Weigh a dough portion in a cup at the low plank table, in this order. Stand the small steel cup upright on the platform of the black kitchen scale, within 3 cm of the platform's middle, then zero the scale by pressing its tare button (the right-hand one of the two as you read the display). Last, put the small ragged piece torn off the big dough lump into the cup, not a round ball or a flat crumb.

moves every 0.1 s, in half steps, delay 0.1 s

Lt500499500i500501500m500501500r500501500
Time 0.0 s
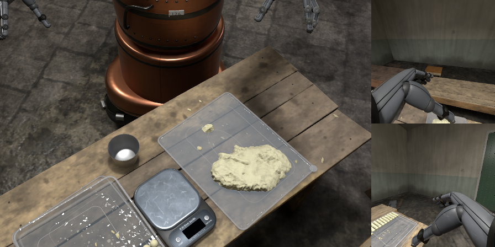C555 R416658420537560429427471438081t513490603i518589604m503590605r489590602e404567486 L552634403481566428405505530081t513510603i518411604m503411605r489410602e557547487

L488516498500502502500t500489501i500512501m500512500r500512500
L470540494500506504500i500514501r500512500
L452564493500510506500t500486500i500513500m500512500r500512500
L442576491500514506500t500488500i500511500m500512500r500512500
L436584489500516508500t500487500i500512500m500512500r500512500
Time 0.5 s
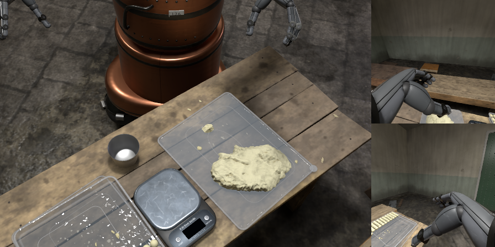C555 R416658420537560429427471438081t513490603i518589604m503590605r489590602e404567486 L544644402474566429407502536059t513497604i518426605m503424605r489424602e554551479

L436586489500514508500t500486500i500512500m500512500r500512500
L436586489502514508500t500496500i500504500m500506500r500506500
L436586491502514508500t500491499i500504499m500502499r500506500
L436584491500514508500t500497500i500503500m500505500r500505500
L434584489500516508500
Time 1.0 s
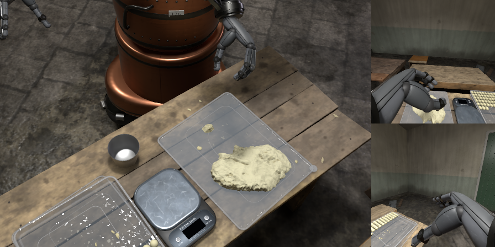C555 R416658420537560429427471438081t513490603i518589604m503590605r489590602e404567486 L526668398460564434412495548032t513482604i518438605m503436605r490438602e547567457

L436586489500516508500t500501500i500500501m500502500
L436586491500514508500t501488498i500507499m500502499
L436584491500514508500t500499500i500502500m500501500
L436584489500514508500t501491498i500507498m500504499
L436586489500514508500t499505501i500497500m500500501
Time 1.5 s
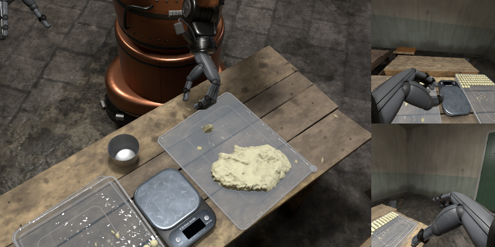C555 R415658420537560429427471438081t513490603i518589604m503590605r489590602e404567486 L507691395447561441421489560021t513476604i518444605m503441605r490441602e538590442

L436586489500516508500
L438582491502516508500i500496501
L438582491502514508500
L442576491500512506500
L450568493500512506500
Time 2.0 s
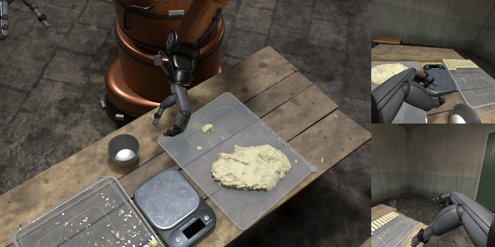C555 R416658420537560429427471438081t513490603i518589604m503590605r489590602e404567486 L489714392435557450431483570027t512480604i518441605m503441606r490441602e530614437

L468544494500508504500
L486518498
hold
hold
hold
hold
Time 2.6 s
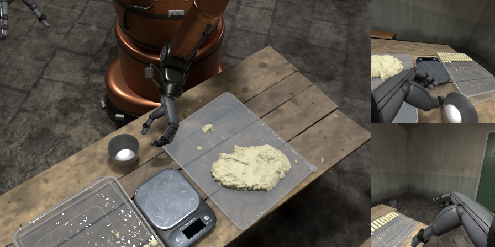C555 R416658420537560429427471438081t513490603i518589604m503590605r489590602e404567486 L483722391431555453434481573027t512480605i518441605m503441606r490441602e526625437

L486516484
L472534470
L464542468
L464542472
L472534480
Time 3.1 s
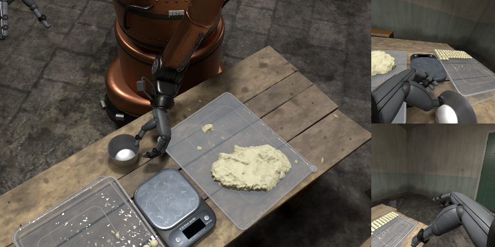C555 R415658420537560429427471438081t513490603i518589604m503590605r489590602e404567486 L477730385431555453434481573027t512480605i518441605m503441606r490441602e522632438

L482524486
L490512494
hold
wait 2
Lt500494500i500505500m500506500r500505500
hold
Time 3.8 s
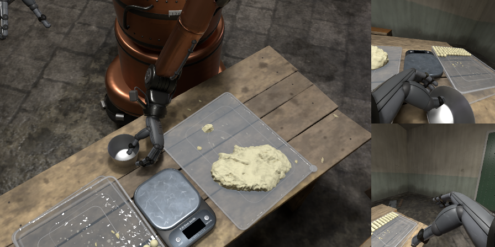C555 R416658420537560429427471438081t513490603i518589604m503590605r489590602e404567486 L473734383432555453434481573027t512480605i518441605m503441606r490441602e518639440

Lt500494500i500505500m500506500r500505500
Lt500495500i500505500m500506500r500505500
Lt500496500i500505500m500506500r500505500
Lt500496500i500506500m500506499r500505500
Lt500495500i500506500m500506499r500506500
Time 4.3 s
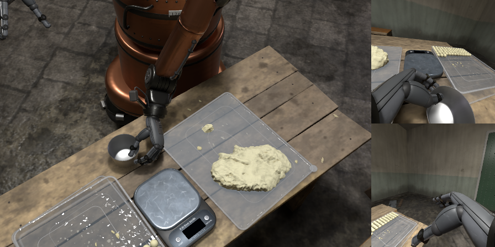C555 R416658420537560429427471438081t513490603i518589604m503590605r489590602e404567486 L473734383432555453434481573010t513472605i518449606m503450606r490449602e518639440

Lt500495500i500506500m500506500r500506500
Lt500495500i500506500r500506500
Lt500496498i500503498m500500499r500506500
Lt501490495i499505497m500502497
Lt502484493i499507496m500504497
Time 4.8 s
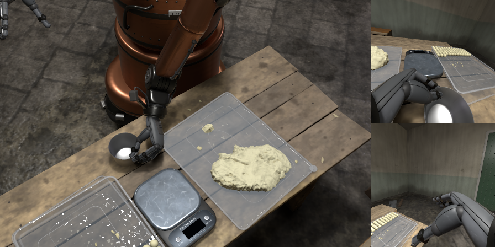C555 R416658420537560429427471438081t513490603i518589604m503590605r489590602e404567486 L473734383432555453434481573000t513468605i518456606m503456606r489457603e518639440

L502486498r501503498
L506460494500496500500i500508497r501503498
L516440482500492500500
L534434466500490500500m501504498r500501499
L551448447500488500500
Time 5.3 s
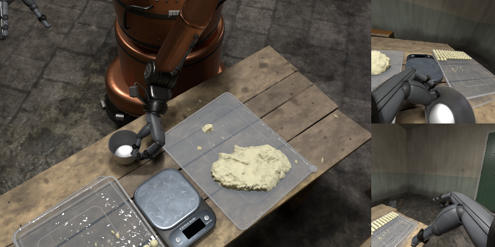C555 R415658420537560429427471438081t513490603i518589604m503590605r489590602e404567486 L475727381433555451432481571000t513466604i518456605m503456605r490460602e520632439

L567472433500488500500
L573492429500490500500
L573498427500490500500
L567500433500490500500
L559504443500488500500
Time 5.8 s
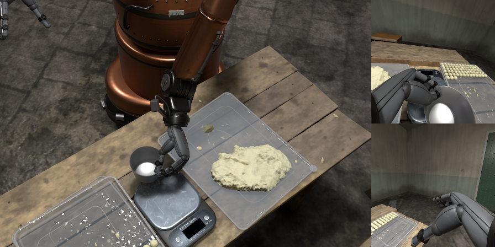C555 R416658420537560429427471438081t513490603i518589604m503590605r489590602e404567486 L493720363439555444425481564000t513466604i518456605m504456605r490459602e528628437

L545514455
L530528472500496500500
L516532486
L504528496
L502518500
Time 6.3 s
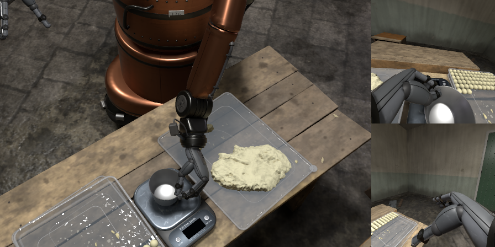C555 R416658420537560429427471438081t513490603i518589604m503590605r489590602e404567486 L503725352442556441422481559000t513466604i518456605m504456605r490459602e530638439

L500508502
hold
hold
L500500500t500493498i499504499m500502499r500501500
L500498500t499500500i500501500m500501500r500501500
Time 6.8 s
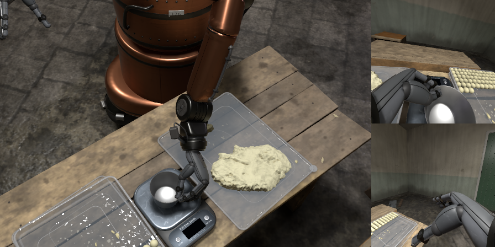C555 R416658420537560429427471438081t513490603i518589604m503590605r489590602e404567486 L504727352442555440421481559000t513466604i518456605m504456605r490459602e530640439

L500496500t500502500i500498500m500498500r500498500
L502494502t500504500i501495500m500496500r500495500
L510484510t500510500i500488500m500490500r500486500
L520472520t500523500i500480500m500481500r499475501
L534466530500504500500t500532501i499471501m500472501r500470501
